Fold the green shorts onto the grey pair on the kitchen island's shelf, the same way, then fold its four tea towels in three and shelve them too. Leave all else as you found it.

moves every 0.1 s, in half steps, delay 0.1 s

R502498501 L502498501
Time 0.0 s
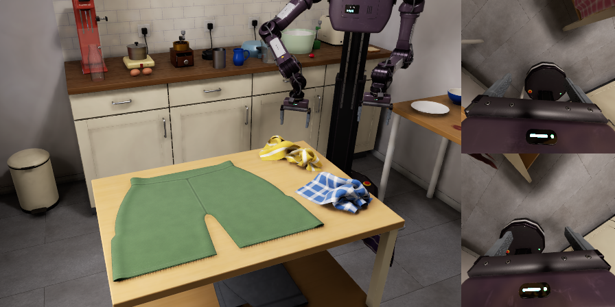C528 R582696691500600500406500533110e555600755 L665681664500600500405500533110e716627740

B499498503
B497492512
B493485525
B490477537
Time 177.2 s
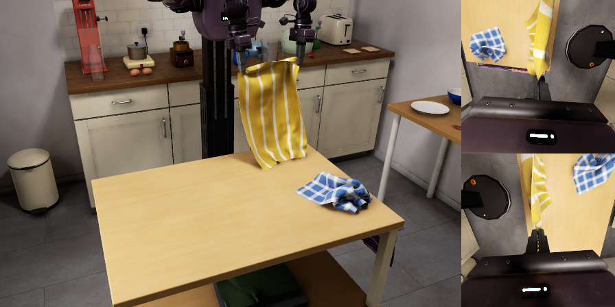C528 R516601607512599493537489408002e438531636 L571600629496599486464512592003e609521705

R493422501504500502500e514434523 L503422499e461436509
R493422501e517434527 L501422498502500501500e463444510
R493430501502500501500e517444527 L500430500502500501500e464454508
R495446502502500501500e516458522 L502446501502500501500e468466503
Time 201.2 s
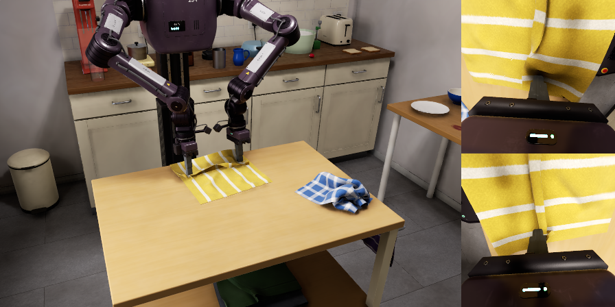C528 R467692570507599485544483412000e404576576 L515692594508599486456516588000e557574636

R514498469502500501500 L521498476502500501500e494492493
R514500469502500501500 L521498476502500501500e494496493
R511500474502500501500 L518498479
R508496482502500501510 L513498486502500501510
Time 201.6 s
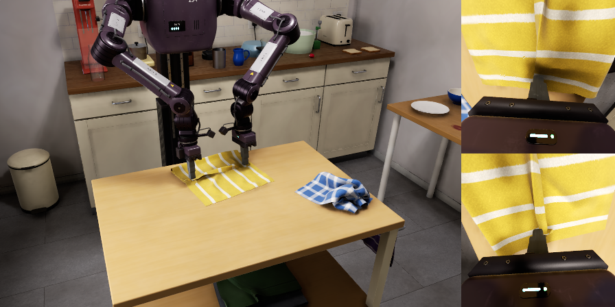C528 R471692562506599487544486411000e408576576 L521692588507599487456514588000e556572635

R505492483502500501507 L510494487502500501507
R506488481502500501512 L513490484502500501512
R509482469504500502500 L519482476505500504500
R511476459507500503511 L523476467507500503514
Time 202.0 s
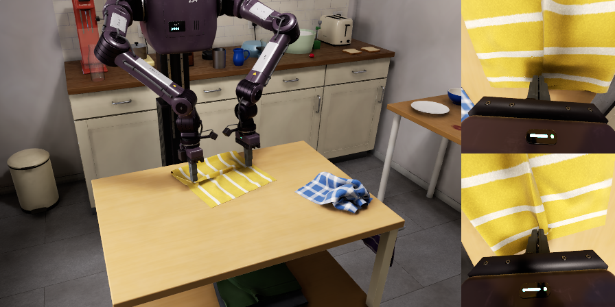C528 R472690558506599489544488411009e410575576 L523691585506599489456512589004e556571635

R512474453509500504500 L527474459507500503500
R513476451507500503519 L527476457507500503511
R513484449507500505500 L528484456507500503500
R513492449505500504503 L526492455506500502503
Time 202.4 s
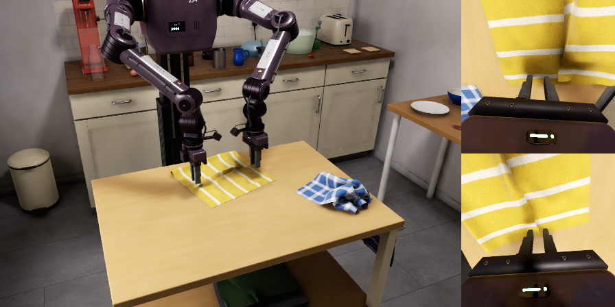C528 R476685545502600496544495411023e419574577 L530686574502600496455505589023e552570631

R513500451504500502500 L526500455506500502500
R509506454504500502500 L525504457506500502500
R508506462504500502500e596536555 L520504463
R506504472e590540563 L516504474502500501500
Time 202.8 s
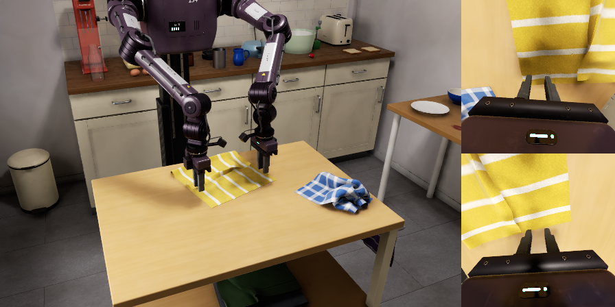C528 R478687535500600500545500410026e435579584 L536686564500600500455501589026e543573626

R506494481500500500500e565538557 L511502485
R502490494499500502503e533524534 L503498493
Re509510510
R491496505
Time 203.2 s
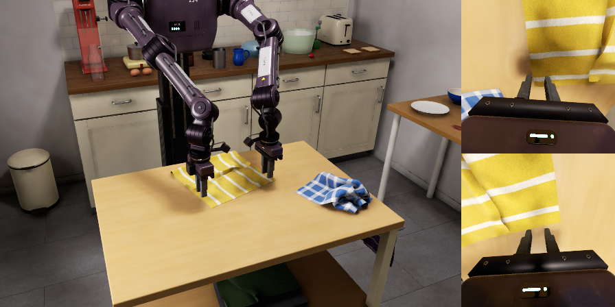C528 R480687531499600500545501411026e444584592 L538687561500600500455500589026e538575624

hold
hold
hold
hold
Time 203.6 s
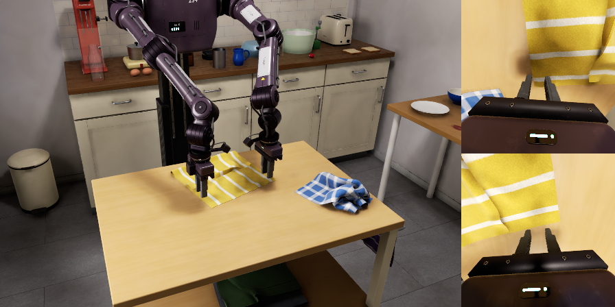C528 R480687531499600500545500411029e443584592 L538687561500600500455500589026e539575624

hold
R486500518499500497496e481490483 L487496514499498502500
R483500530502498496491e459480465 L474496524498498504494
R482492540504496495500e427478448 L459494534498496504500e528486512
R483488549502494494486e410482450 L447494542496494505488
